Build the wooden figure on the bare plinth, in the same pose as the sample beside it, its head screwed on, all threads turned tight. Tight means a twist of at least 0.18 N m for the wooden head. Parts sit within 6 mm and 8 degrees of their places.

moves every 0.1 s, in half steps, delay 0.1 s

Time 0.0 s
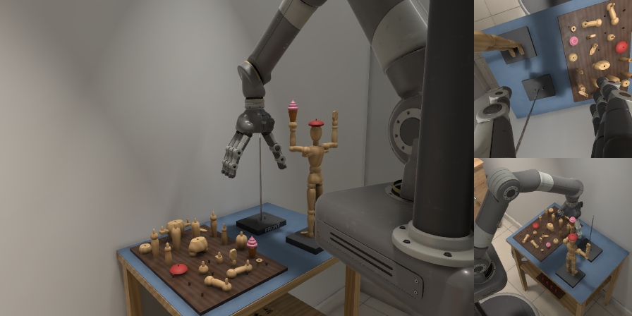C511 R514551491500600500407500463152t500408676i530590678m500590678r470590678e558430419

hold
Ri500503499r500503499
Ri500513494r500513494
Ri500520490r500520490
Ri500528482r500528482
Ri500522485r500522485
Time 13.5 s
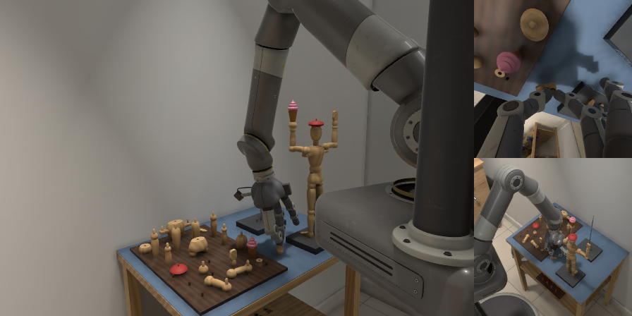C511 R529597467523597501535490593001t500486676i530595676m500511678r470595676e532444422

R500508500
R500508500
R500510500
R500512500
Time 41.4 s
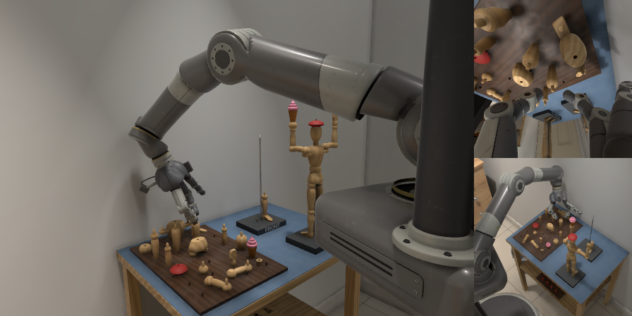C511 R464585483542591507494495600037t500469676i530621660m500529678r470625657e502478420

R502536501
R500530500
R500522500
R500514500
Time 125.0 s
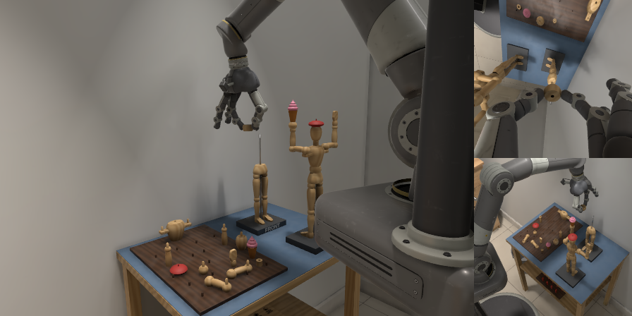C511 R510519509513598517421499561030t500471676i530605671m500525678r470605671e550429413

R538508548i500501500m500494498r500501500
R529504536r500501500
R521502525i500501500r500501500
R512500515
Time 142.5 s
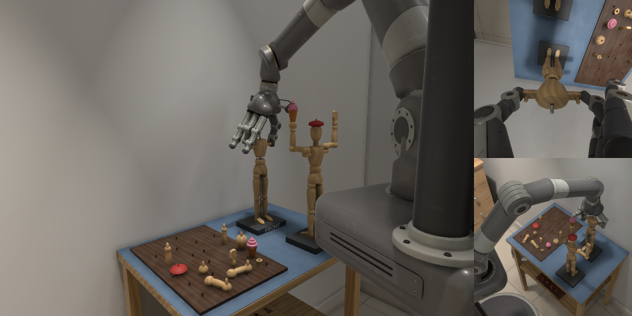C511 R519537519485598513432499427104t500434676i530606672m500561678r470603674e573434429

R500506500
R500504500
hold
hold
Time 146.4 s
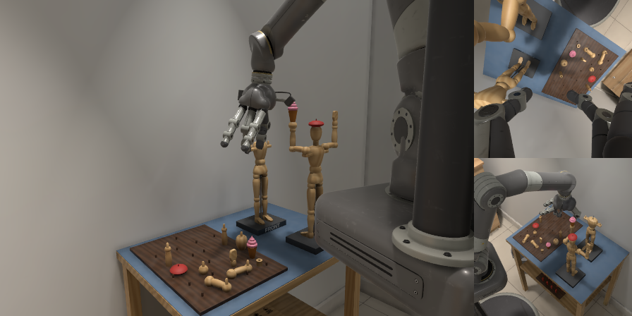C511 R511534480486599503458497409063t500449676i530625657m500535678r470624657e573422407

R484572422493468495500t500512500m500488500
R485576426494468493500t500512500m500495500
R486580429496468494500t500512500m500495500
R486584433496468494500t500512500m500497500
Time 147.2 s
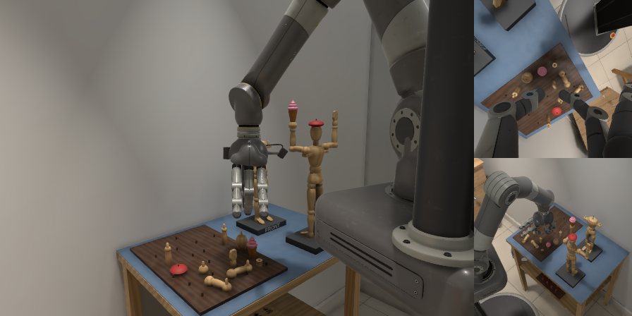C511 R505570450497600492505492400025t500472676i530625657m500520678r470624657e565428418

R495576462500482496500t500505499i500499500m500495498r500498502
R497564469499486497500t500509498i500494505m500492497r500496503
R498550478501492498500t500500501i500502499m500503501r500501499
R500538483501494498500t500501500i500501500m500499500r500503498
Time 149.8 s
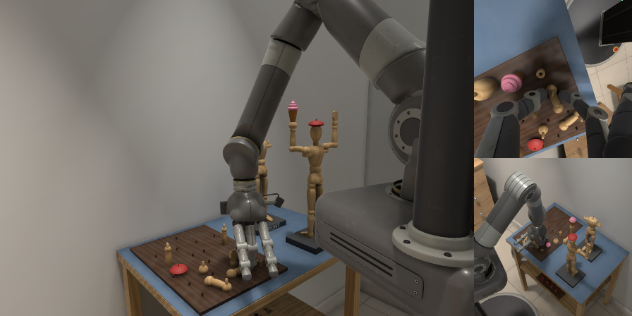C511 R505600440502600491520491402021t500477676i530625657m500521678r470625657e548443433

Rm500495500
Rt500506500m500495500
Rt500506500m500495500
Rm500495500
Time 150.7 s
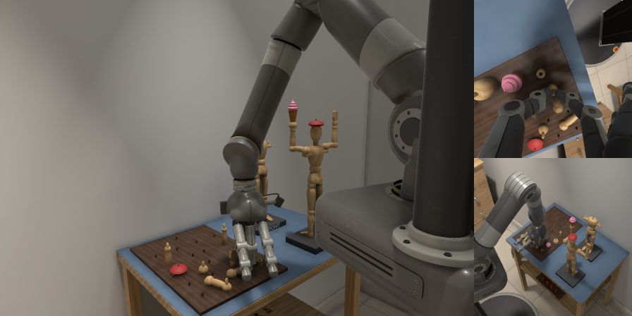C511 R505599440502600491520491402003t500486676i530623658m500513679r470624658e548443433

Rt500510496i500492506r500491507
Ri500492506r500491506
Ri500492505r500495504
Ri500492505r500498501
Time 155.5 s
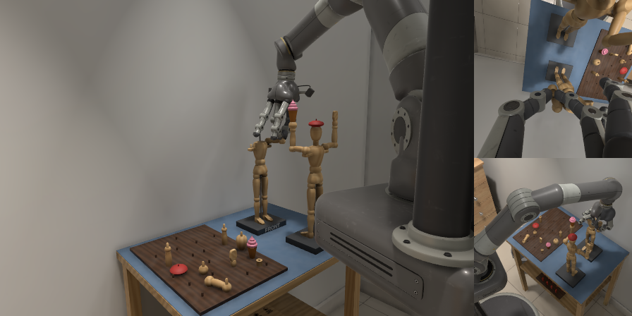C511 R539529523492600496435492424001t500487676i530595676m500512678r470607671e578439435

hold
hold
hold
hold
R500500500t500505498m500493497r500501500
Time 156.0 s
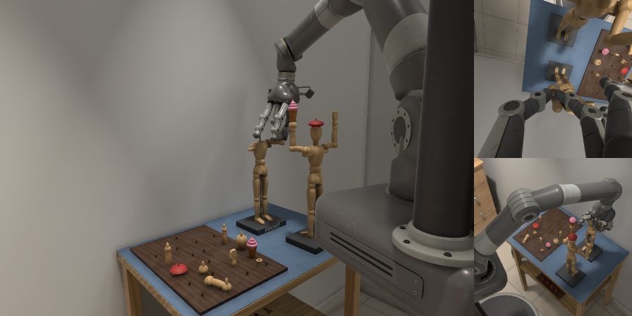C511 R539530523492600496435492424001t500487676i530595676m500512678r470607671e578439436

Rt500501500m500499500
Rt500498500m500501500
Rt500497500m500502500r500500501
Rt500496500m500503500r500498502
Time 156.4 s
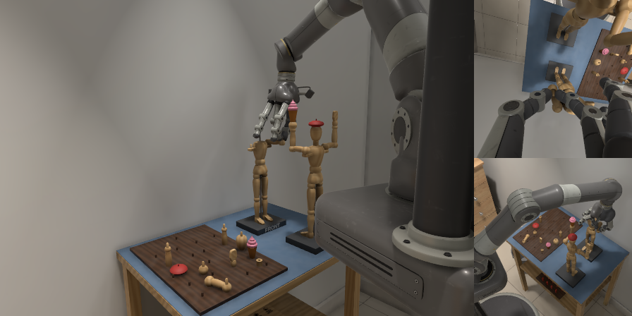C511 R539530523492600496435492424004t500486676i530595676m500514678r470607671e578439436

Rt500491500i500509496m500508500r500504497
Ri500517491m500507500r500508495
Rt500494500i500517491r500515489
Ri500516489m500502500r500514489
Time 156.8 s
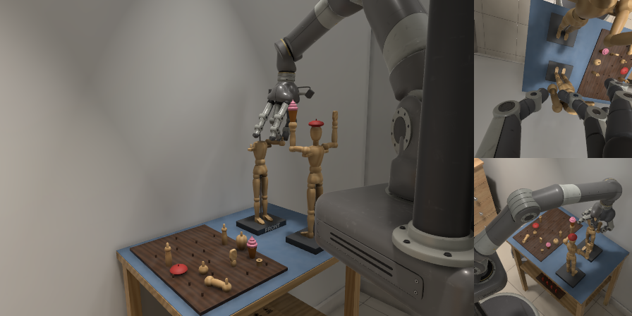C511 R539530523492600496435492424018t500478676i530605671m500520678r470610669e578439436

Ri500514489
R498492499i500512491r500507494
R495476496
R485462488i500504497
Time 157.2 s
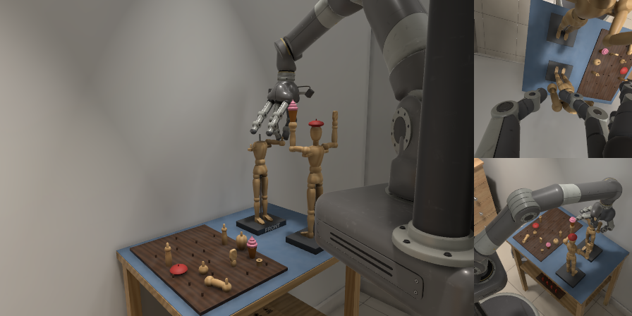C511 R538529523492600496435492424021t500477676i530622659m500521678r470623658e578439435

R476454478i500501499r500501499
R464462465
R455480447
R452500429
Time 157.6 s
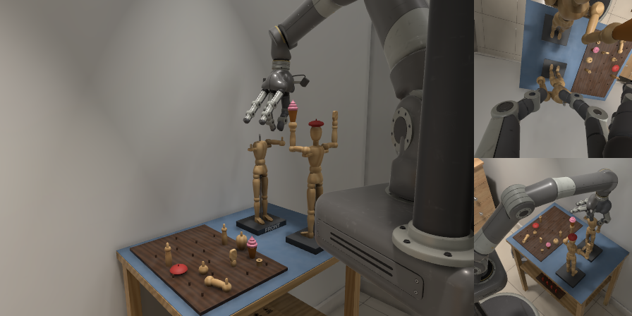C511 R532521517492600497435492424021t500477676i530624657m500521678r470624657e576435431

R452512416498500499500
R454520411
R457526408498500499500
R461528409
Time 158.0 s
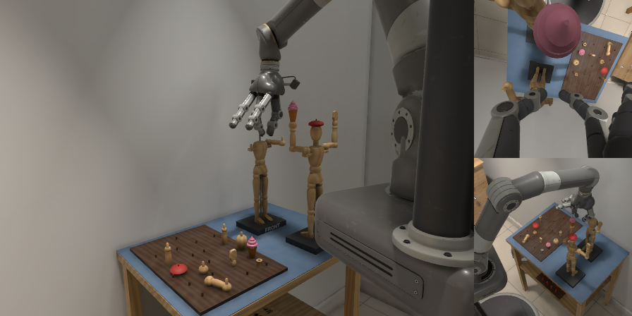C511 R522524499493600496435492424021t500477676i530624657m500521678r470625657e574428420

R463530410498500499500
R465532410
R465534410
R465536410
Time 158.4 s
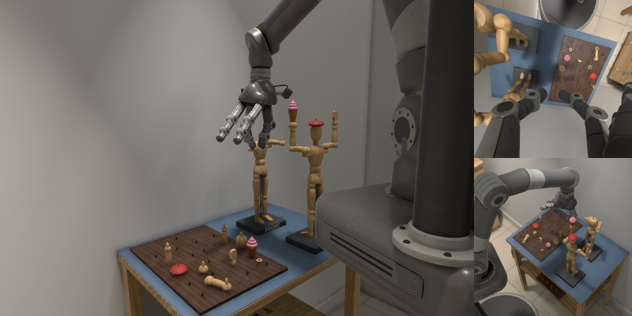C511 R513531479493600496435492425021t500477676i530624657m500521678r470625657e572423409

R467538411498500499500
R467538411
R467540411
R468544414
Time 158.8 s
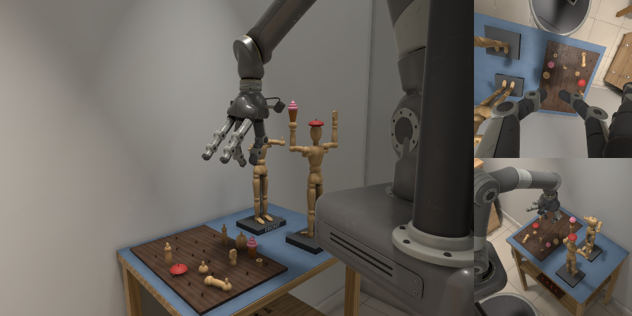C511 R506539459494600495435493425021t500477676i530624657m500521678r470625657e569420402

R469548416497502501500
R468552418
R470554419498500499500
R471560421
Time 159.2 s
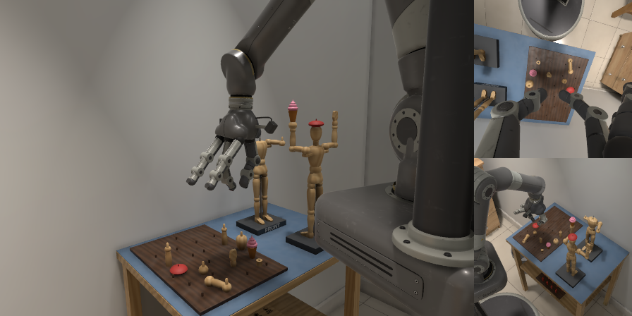C511 R499551441494600495434492425021t500477676i530624657m500521678r470625657e566420399

R471568428
R474576437
R478580445
R483582453
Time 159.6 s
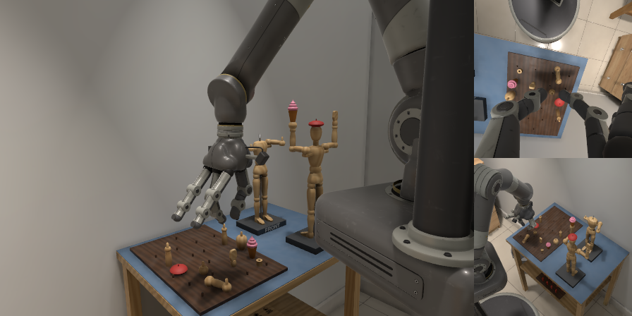C511 R493566425495600494434492425021t500477676i530624657m500521678r470625657e559423404

R488580468
R494574481
R499564491
R503552497500500500500
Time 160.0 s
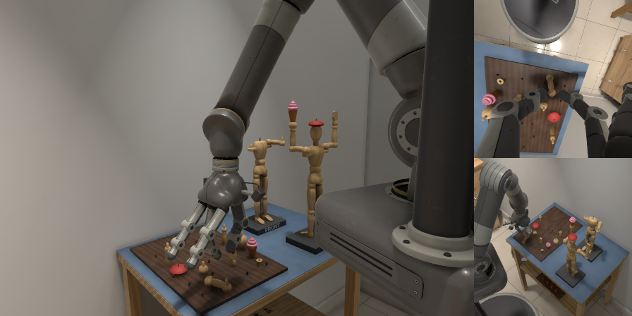C511 R491584419495600494434492425021t500477676i530624657m500521678r470625657e547430412

R506538500
R506524502
R503512503
R502506501
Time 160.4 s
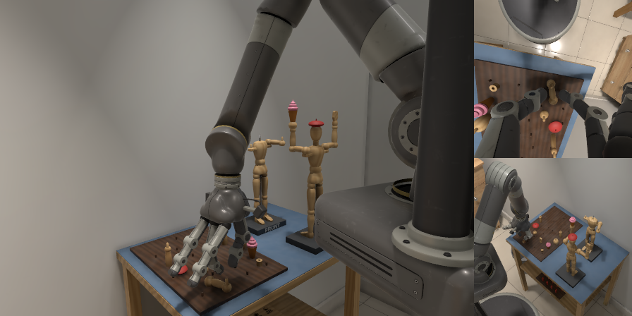C511 R492591419495600494434492425021t500477676i530624657m500521678r470625657e541434416

hold
hold
hold
R500506500
R500514500
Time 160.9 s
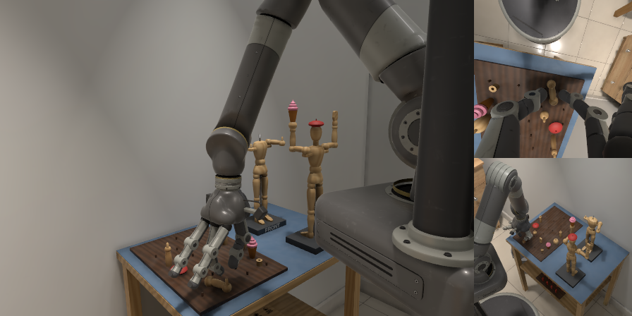C511 R492592419495600494434492425021t500477676i530624657m500521678r470625657e541435416

R500522500499502502500
R500524500
R501524498
R500520500500500500500
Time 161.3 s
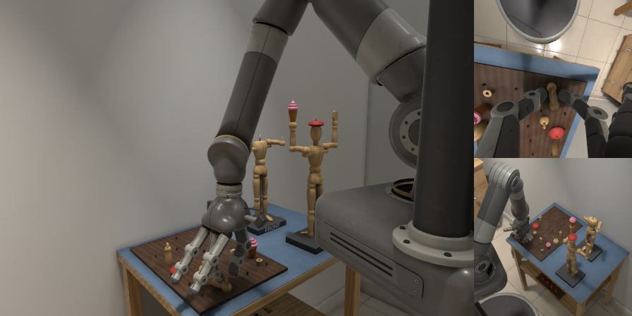C511 R492597419494600494433491426021t500477676i530624657m500521678r470625657e538437418

R500514500
R499510502
hold
R500502500
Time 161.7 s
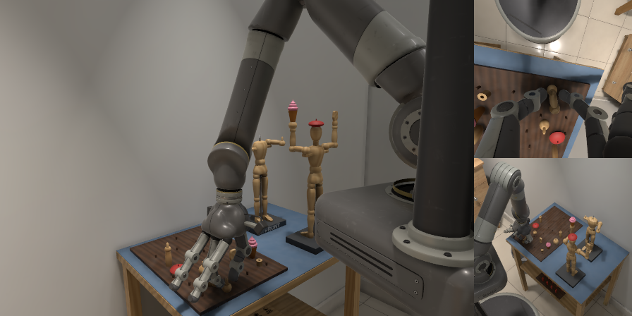C511 R492600419494600493433491426021t500477676i530624657m500521678r470625657e535440419

hold
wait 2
Rt500506500m500494500
hold
hold
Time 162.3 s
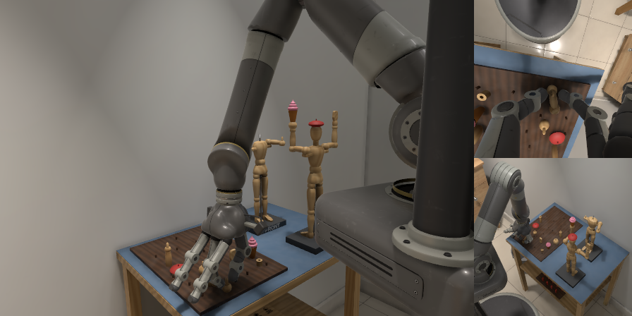C511 R492600419494600494433491426017t500479676i530624657m500519678r470625657e535440419

Rt500506500m500494500
Rt500506500m500494500
Rt500506500m500494500
Rt500503500m500497500
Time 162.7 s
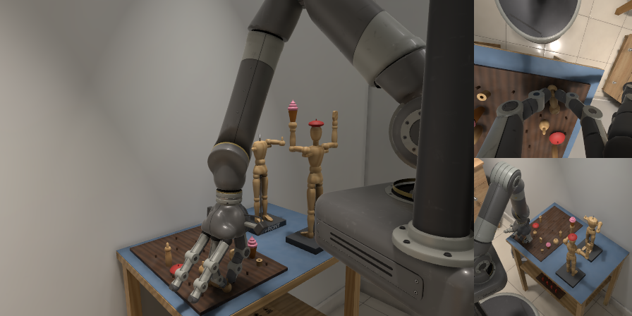C511 R492600419494600494433491426004t500485676i530624657m500513679r470625657e535440419

Rt500503498i500499501m500494497r500498501
Rt500507496i500493506m500488494r500494505
Rt500510495m500484492r500493506
Ri500492506r500492506
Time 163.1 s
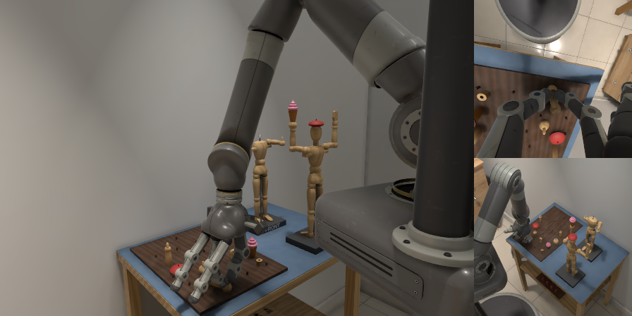C511 R492600419494600494433491426002t500486676i530621660m500511678r470621659e535440419

Ri500492506r500492506
Ri500492506r500492506
Ri500492505r500492505
Ri500492505r500492505
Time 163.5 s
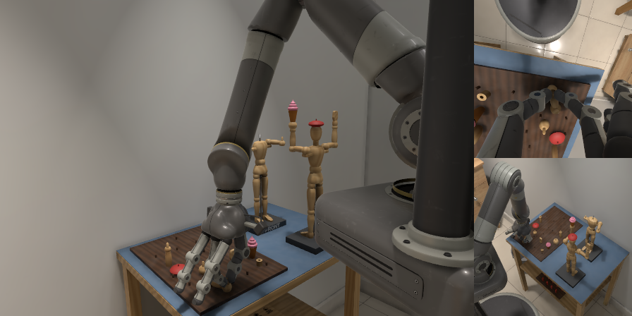C511 R492600419494600494433491426001t500486676i530612667m500511678r470612667e535440419

R500490500i500492505r500492505
R500474500500502500500i500492505r500492505
R497452508500508500500i500492505r500492505
R493432519500518500500i500494503r500493504
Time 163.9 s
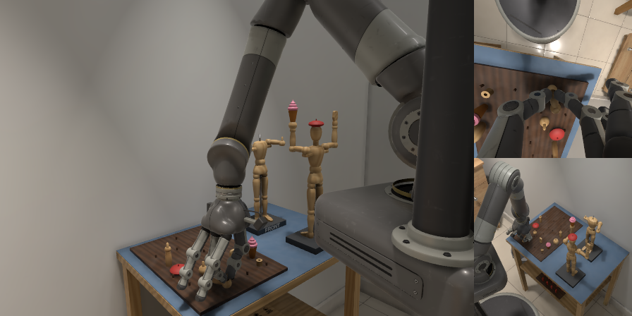C511 R492596419494600494432491427001t500486676i530602673m500511678r470603673e537438418

R490418528500526500500
R488410534498532499500
R488412538498536499500i500498501
R490420539500538500500
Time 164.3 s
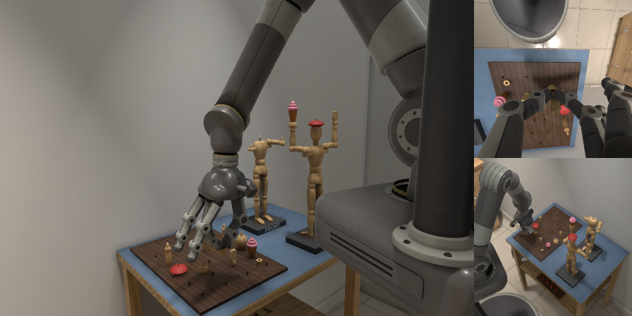C511 R489577426493600495419491443001t500486676i530598675m500511678r470598676e548429412

R490426539500538500500
R493430538500538500500
R494434538500538500500
R496438539500536500500
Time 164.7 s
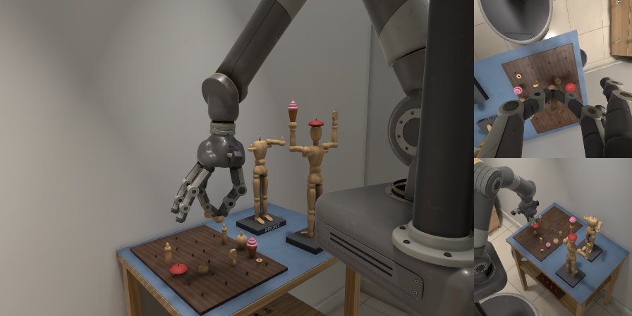C511 R487561434491600498406491468001t500486676i530596676m500511678r470597676e556424404

R499440538498536499500
R501444539498536499500
R504446542500538500500
R508448543501538498500
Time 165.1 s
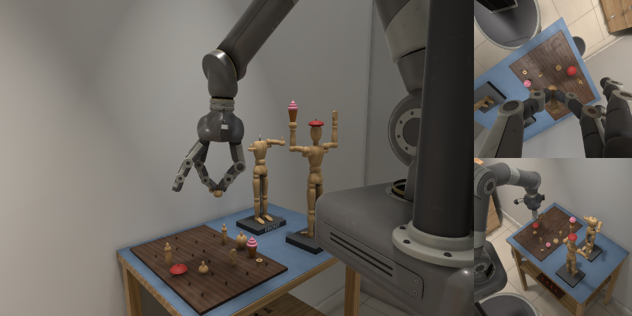C511 R487548443491600499400491496001t500486676i530596676m500511678r470597676e559421399

R513450545501536498500
R517456547500536500500
R523460549502538501500
R527464553500538500500
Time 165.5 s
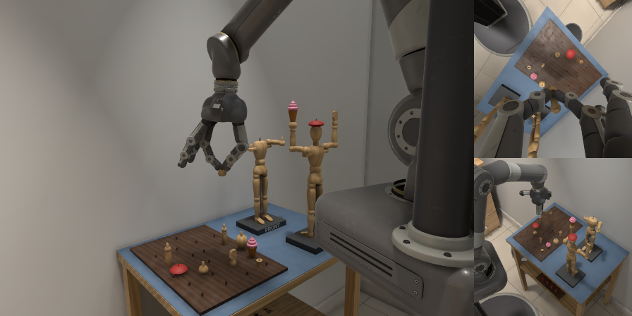C511 R490538453491600502404491525001t500486676i530596676m500511678r470597676e562420396

R531470556500536500500
R532476559501536498500
R535478560501538498500
R534482564500538500500
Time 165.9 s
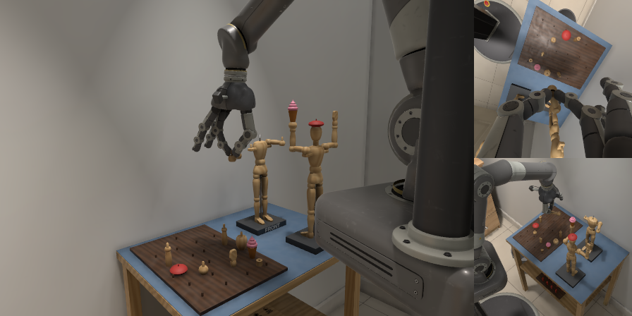C511 R497531465493600505414491551001t500486676i530596676m500511678r470597676e563420396

R529484572502536501500
R522484579501536498500
R510484583501536498500
R499484585502532501500
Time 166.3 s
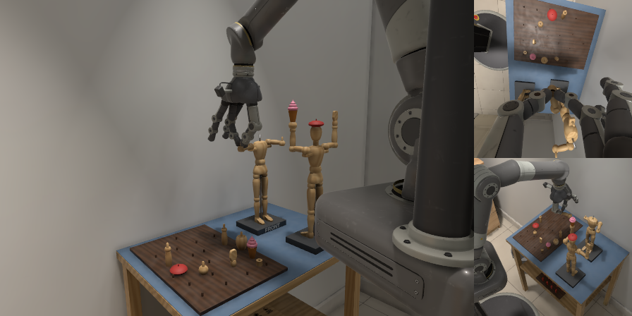C511 R503527482495600507432492573001t500486676i530596676m500511678r470597676e562422402

R493488578502526501500
R492492567500522500500
R493496555500516500500
R497498542502512501500
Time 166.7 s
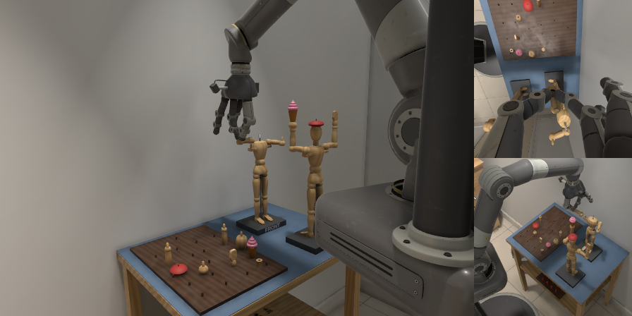C511 R502525498496600507448492585001t500486676i530596676m500511678r470597676e557427413

R501498526
R502498511502502501500
R500500504
hold
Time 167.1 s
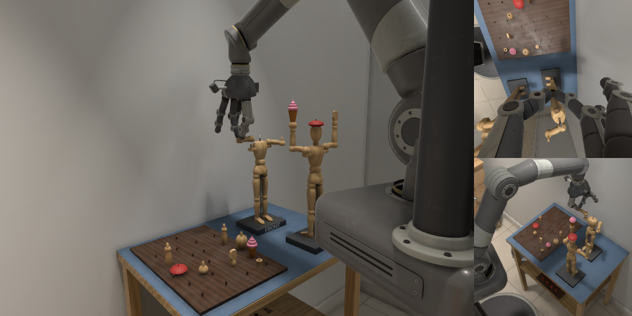C511 R502525503496600508452491587001t500486676i530596676m500511678r470597676e556430417

hold
hold
R499502502501500496500
R499506502500500494500
R499508502
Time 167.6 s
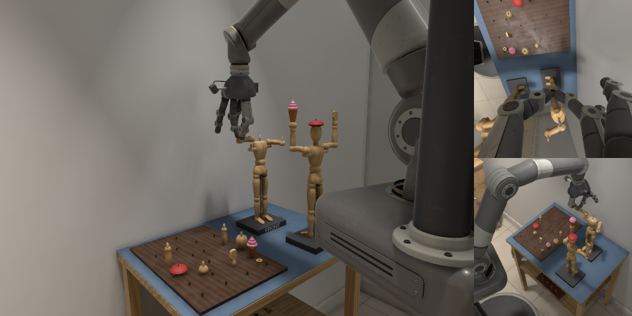C511 R502525503498600509452491587001t500486676i530596676m500511678r470597676e555430417

R502508501
R502508501
R500508500
R500510500
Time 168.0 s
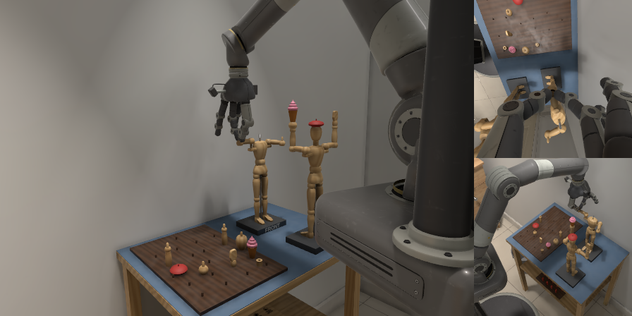C511 R502527503499600508451492587001t500486676i530596676m500511678r470597676e554431418

R500512500
R500514500
R502512501
R502508501
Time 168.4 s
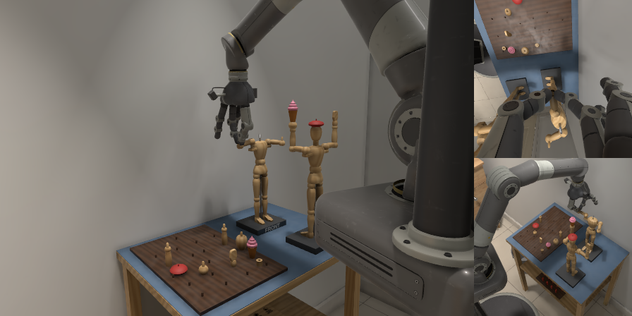C511 R501530503499600508451492587001t500486676i530596676m500511678r470597676e554431419

R503504503
hold
hold
hold
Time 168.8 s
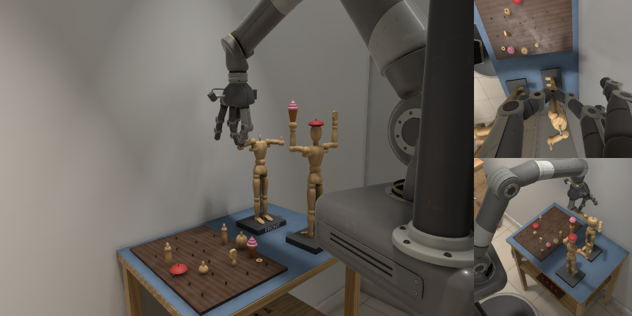C511 R501531503499600508451492587001t500486676i530596676m500511678r470597676e554431419

hold
hold
R500494500
R500486500
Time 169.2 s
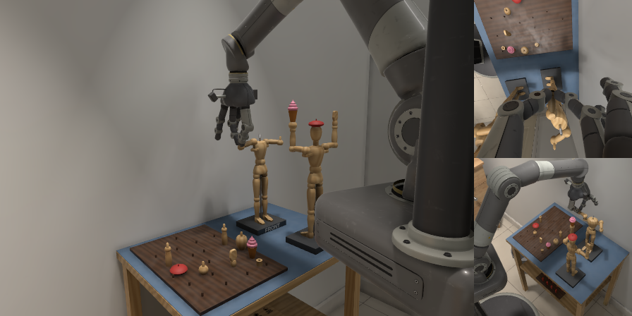C511 R501530503499600508451492587001t500486676i530596676m500511678r470597676e554431419

R500486500
R500492500
hold
hold
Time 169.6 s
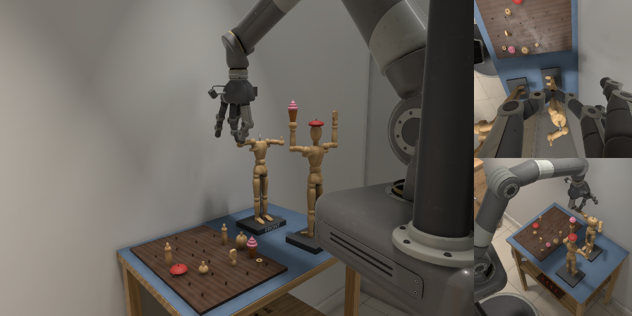C511 R502528504499600508451492587001t500486676i530596676m500511678r470597676e554431419

hold
R503500497502496505500
R507502494507492511500
R509502493508490514500
